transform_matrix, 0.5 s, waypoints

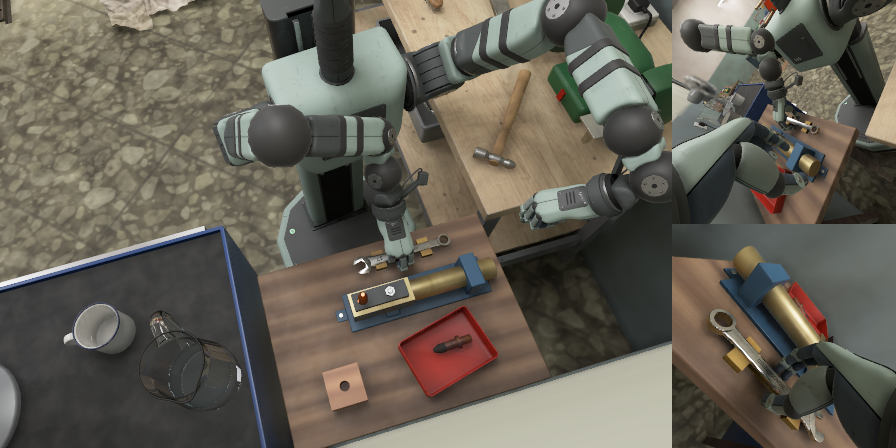R 368 9 16, 0 -1 -100, 100 -10 0, 29, tips 12 19 105, 20 60 105, 5 60 106, -8 34 52. L 457 220 191, -1 0 -100, 42 91 -1, 22, tips 12 -15 104, 13 -63 106, 5 -37 62, -8 -34 55. Base. Camera 664 -186 937, -40 9 -91, 35 93 -6
right matrix: 0.097 0.995 0.004 0.368 0.995 -0.097 -0.012 0.009 -0.012 0.005 -1.000 0.016; gripper: 0.029; thumb: 0.012 0.019 0.105; index: 0.020 0.060 0.105; middle: 0.005 0.060 0.106; ring: -0.008 0.034 0.052
left matrix: -0.907 0.422 -0.010 0.457 0.422 0.907 -0.003 0.220 0.008 -0.007 -1.000 0.191; gripper: 0.022; thumb: 0.012 -0.015 0.104; index: 0.013 -0.063 0.106; middle: 0.005 -0.037 0.062; ring: -0.008 -0.034 0.055
base: 0.000 0.000 0.000

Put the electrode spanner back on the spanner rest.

right matrix: 0.097 0.995 0.004 0.368 0.995 -0.097 -0.012 0.009 -0.012 0.005 -1.000 0.030; gripper: 0.030; thumb: 0.012 0.018 0.105; ring: -0.008 0.034 0.055
left matrix: -0.907 0.422 -0.010 0.457 0.422 0.907 -0.004 0.220 0.008 -0.008 -1.000 0.191; middle: 0.005 -0.036 0.062
